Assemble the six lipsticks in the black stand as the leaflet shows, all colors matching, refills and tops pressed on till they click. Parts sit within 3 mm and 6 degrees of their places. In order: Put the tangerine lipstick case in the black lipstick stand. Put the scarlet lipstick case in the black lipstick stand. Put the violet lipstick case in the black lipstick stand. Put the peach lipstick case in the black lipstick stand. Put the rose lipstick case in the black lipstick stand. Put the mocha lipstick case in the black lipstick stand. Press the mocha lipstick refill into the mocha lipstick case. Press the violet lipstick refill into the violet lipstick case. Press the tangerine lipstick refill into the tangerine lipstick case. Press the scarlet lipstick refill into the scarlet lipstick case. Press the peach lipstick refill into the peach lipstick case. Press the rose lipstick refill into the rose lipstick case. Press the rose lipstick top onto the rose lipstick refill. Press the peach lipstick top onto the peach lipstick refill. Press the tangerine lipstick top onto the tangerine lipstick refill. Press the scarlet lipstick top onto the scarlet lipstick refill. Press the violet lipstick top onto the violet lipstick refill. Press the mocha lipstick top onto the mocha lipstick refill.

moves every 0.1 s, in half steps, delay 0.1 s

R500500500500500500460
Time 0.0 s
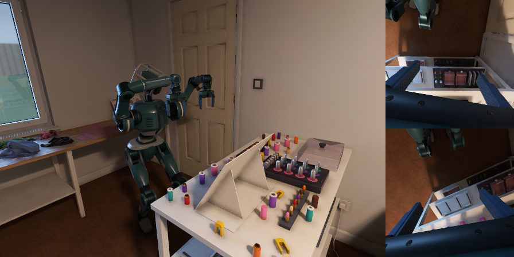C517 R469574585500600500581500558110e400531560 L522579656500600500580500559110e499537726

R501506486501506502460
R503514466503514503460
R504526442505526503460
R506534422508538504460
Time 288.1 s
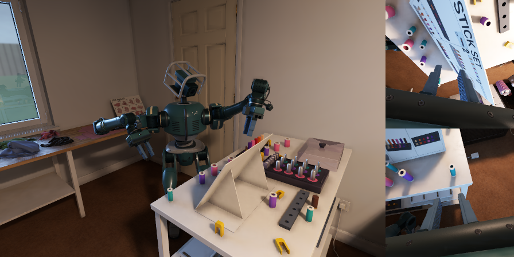C517 R440604488548578460435500424033e359583556 L557575480472595486523492403033e585551556

L523484484512442518500e495498497
L523488484514444520500e495500497
L524492485514444520500
L526494484514444520500
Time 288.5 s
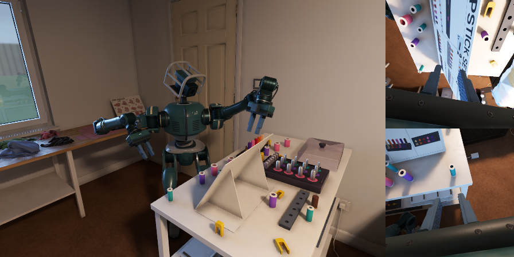C517 R440604488548578459435500424033e359583556 L562572477466593482561507421033e584550555

L526496484514444520500
L526500484514444520500
L527504486514444520500
L530508486515444521500
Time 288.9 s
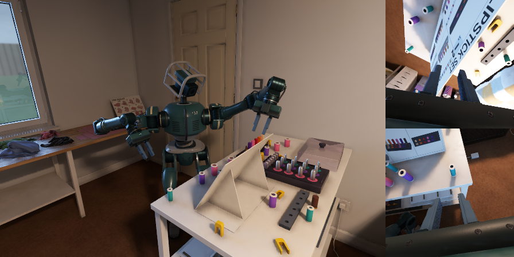C517 R440604488548578460435500424033e359583556 L567571473461590478585525453033e584552554

L531512485515444521500e507506502
L531516485516446520500e507506502
L533520486518446522500e508510504
L535526487518446522500
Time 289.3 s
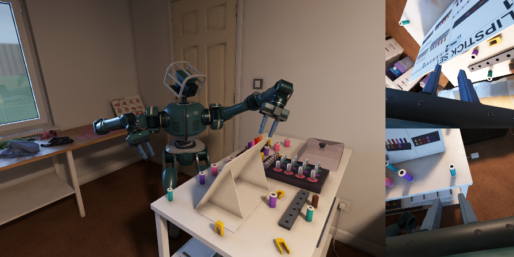C517 R440604488548578460435500424033e359583556 L574573470458586472591542493033e585553555

L538530487516446523500
L540532486516446523500
L540536486516446523500
L540538483516446523500
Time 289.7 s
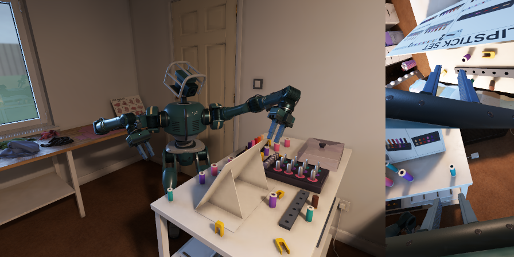C517 R440604488548578460435500424033e359583556 L581579468456584467580553529033e588557555

L540540483515446524500
L540540483515446524500
L541540484515446524500
L540538483513446523500e511514504
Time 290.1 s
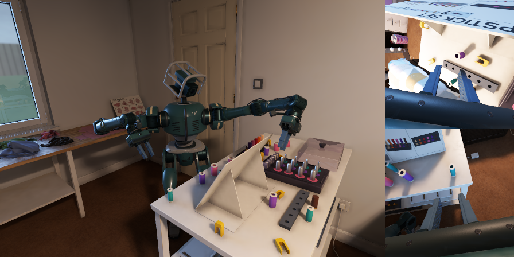C517 R440604488548578460435500424033e359583556 L590588464456580459547559566033e591562555

L540536480511444522500e513512507
L539534478511444522500e509514505
L536534481512444524500e508514504
L535530479511446522500
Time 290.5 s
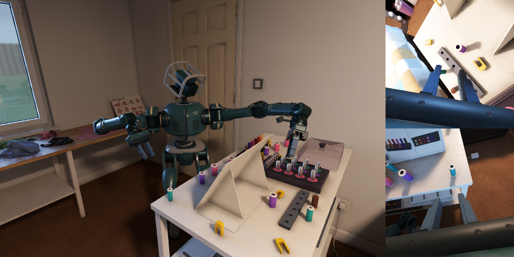C517 R440604488548578460435500424033e359583556 L599596460461578450507556582033e593566556

L533526481509446524500
L532524479509444524500
L532522479508444522500
L531520478506444523500
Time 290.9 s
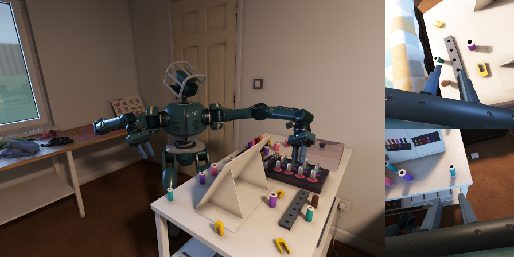C517 R440604488548578460435500424033e359583556 L606601456469576443464546581033e594568556

L529522479505444525500
L526520479503444526500
L526520479502444527500
L526522479499446527500
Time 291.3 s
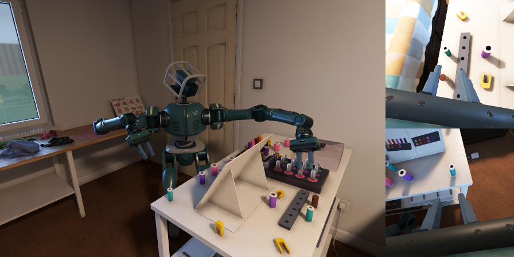C517 R440604488548578460435500424033e359583556 L611606452479575437432535564033e594570556

L526526479496446527500
L524528478496446527500
L524532478493446526500
L522542479492448525500
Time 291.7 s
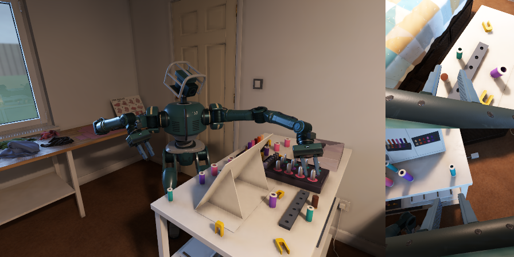C517 R440604488548578460435500424033e359583556 L618611447493571430405517526033e595572555

L520558484492454522500
L515564487493464516500
L508562494495480509500
L503546497498492504500e495514497
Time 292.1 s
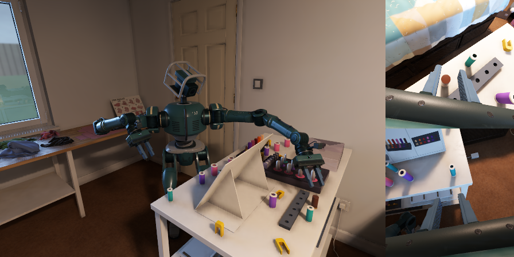C517 R440604488548578460435500424033e359583556 L622623443506568427400502493033e594576554

L502524499
hold
hold
L498500501
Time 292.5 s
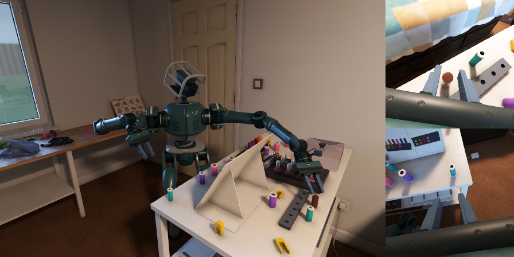C517 R440604488548578460435500424033e359583556 L622629443508567426401500489033e593579553

hold
hold
L503510497
L503522495
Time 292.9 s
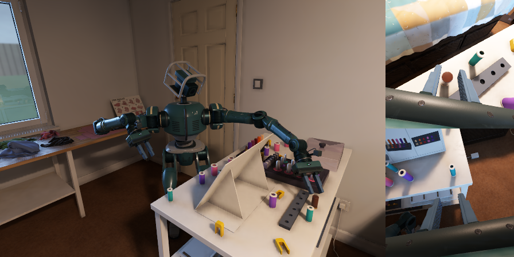C517 R440604488548578460435500424033e359583556 L622629443508567426401500489033e594578553

L499530496
L499528498
L500524500
L500522500
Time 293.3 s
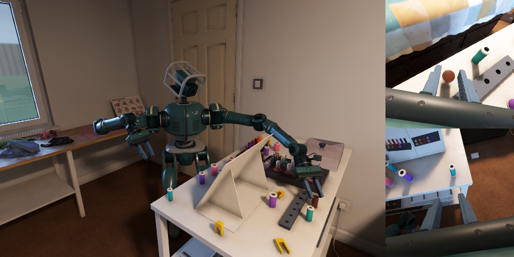C517 R440604488548578460435500424033e359583556 L622634442508567426401500489033e592582552

L500516500
L500510500
hold
hold
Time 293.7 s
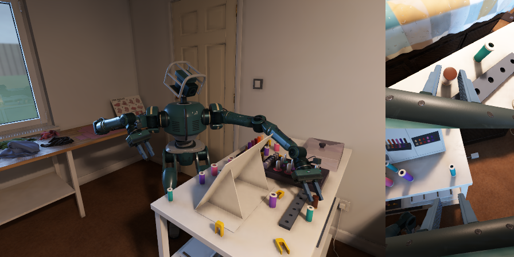C517 R440604488548578460435500424033e359583556 L622638442508567426401500489033e592584551

L500500500
hold
L500500500500500500480
hold
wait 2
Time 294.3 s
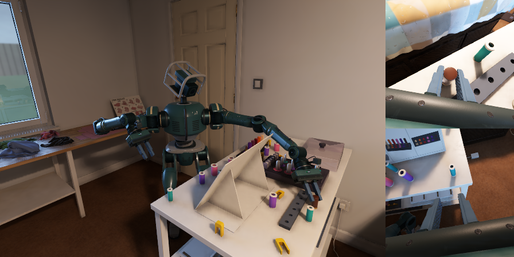C517 R440604488548578460435500424033e359583556 L622638442508567426401500489023e592584551

L500496500
L499478506498502501500
L497456515498506501500
L490444544495518504500
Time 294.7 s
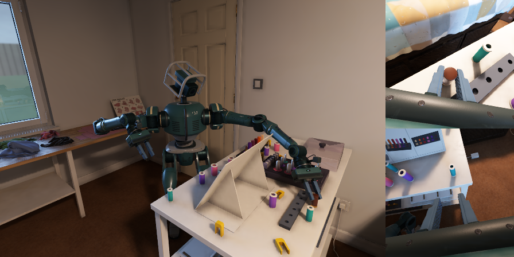C517 R440604488548578460435500424033e359583556 L622635443507567426400500490023e593583552

L479446572494532508500
L471454594493538511500e573486611
L464462602493540511500e561498613
L457468605493538511500e550508609
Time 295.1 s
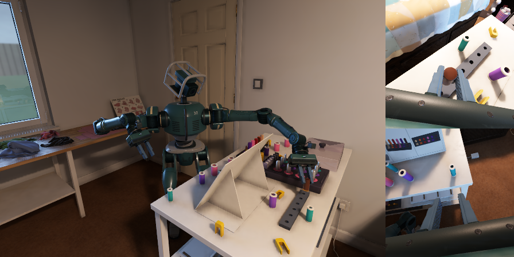C517 R440604488548578460435500424033e359583556 L617624458488563423401495512023e606577569

L454470605495536509500e538512603
L450472603498532507500
L448472601500526503500
L447474603501522502500
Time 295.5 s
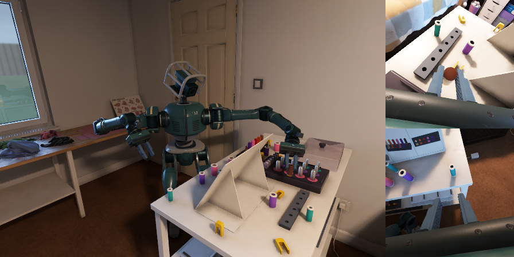C517 R440604488548578460435500424033e359583556 L608617480467559426407491535023e614579591

L447476603500522500500
L450478603502522499500
L451480604503522497500
L455482606503522497500
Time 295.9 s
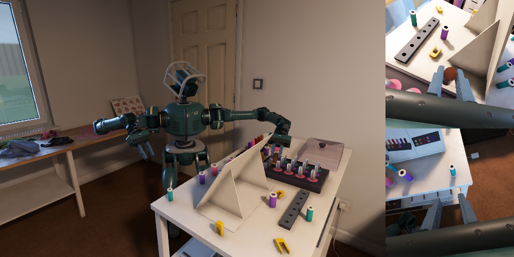C517 R440604488548578460435500424033e359583556 L597612501457560432413493548023e616585611

L459486608502522496500
L462488608503522495500e481542572
L463486610503524495500e478542567
L466486610503524495500e474542563
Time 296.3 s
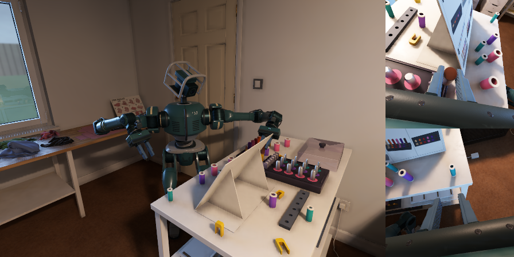C517 R440604488548578460435500424033e359583556 L589609524450562440421495561023e613593627

L466486610503526495500e471538562
L466486610501526494500e467536555
L466488607501524494500e465536555
L469496598501522494500e464534550
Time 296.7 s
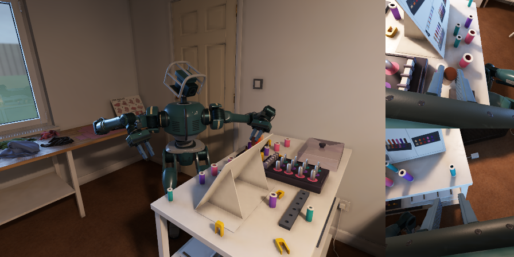C517 R440604488548578460435500424033e359583556 L582606547444565449432499573023e607602640

L475506580502520496500e469526538
L485520551500514497500e474518529
L492530525e479514522
L498524510
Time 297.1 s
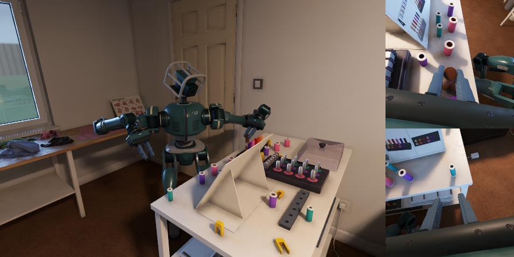C517 R440604488548578460435500424033e359583556 L577608561440567455441501580023e600608649

hold
hold
hold
L499512498
L499524498
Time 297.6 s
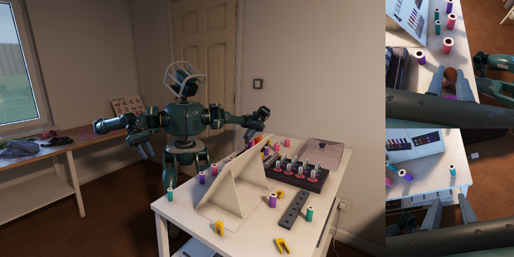C517 R440604488548578460435500424033e359583556 L577610561440567456441501581023e598609651

L498532501
L500534500e489510509
L500532500e491508505
L500526500e492506506
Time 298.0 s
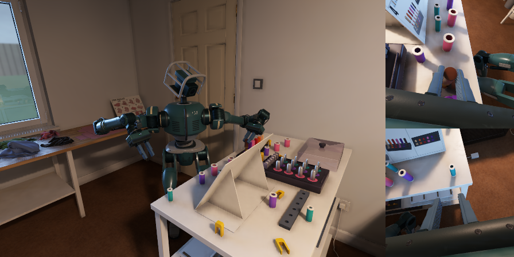C517 R440604488548578460435500424033e359583556 L577616561440567456441500581023e596610653

L498518501e494504505
L500512500
hold
hold
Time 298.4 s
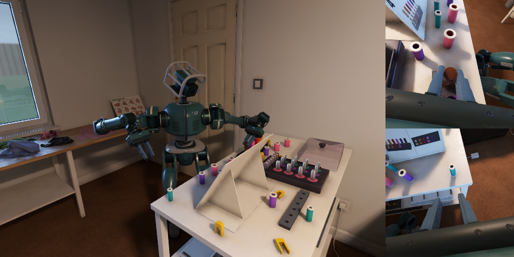C517 R440604488548578460435500424033e359583556 L576621561440567456441500581023e595611654

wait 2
L501500502
L500504503
L501508502
L500510500
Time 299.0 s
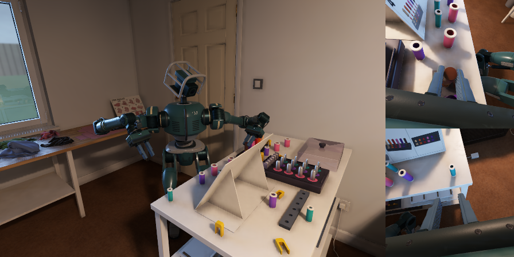C517 R440604488548578460435500424033e359583556 L577621562440567456441500581023e595611654

L500510500
L500510500
L500510500
L500514500
